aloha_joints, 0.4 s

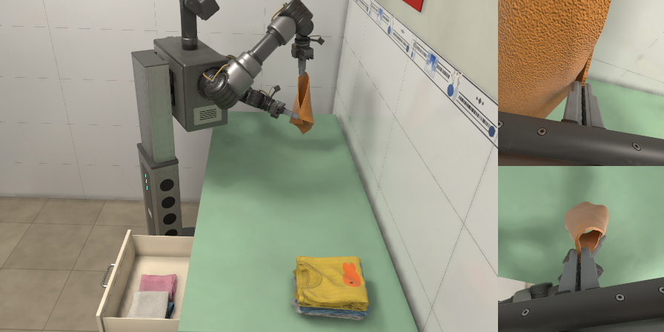R joints 130 1 -118 81 -69 39 -9, 559 -50 1177, 8 0 -100, -3 -100 0, 3. L joints 67 19 -108 114 28 -47 -106, 521 -95 987, 65 -72 -24, -68 -69 24, 2. Torso joints 759. Base. Camera -548 -1575 1838, 41 74 -53, 88 -47 3
[1.166, 0.328, -1.890, 1.986, 0.483, -0.815, -1.842, 0.02, 2.272, 0.012, -2.061, 1.421, -1.197, 0.678, -0.154, 0.02, 0.759, 0.000, 0.000, 0.000]

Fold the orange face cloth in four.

[1.166, 0.328, -1.890, 1.986, 0.483, -0.816, -1.843, 0.00, 2.272, 0.012, -2.060, 1.421, -1.197, 0.678, -0.152, 0.00, 0.759, 0.000, 0.000, 0.000]
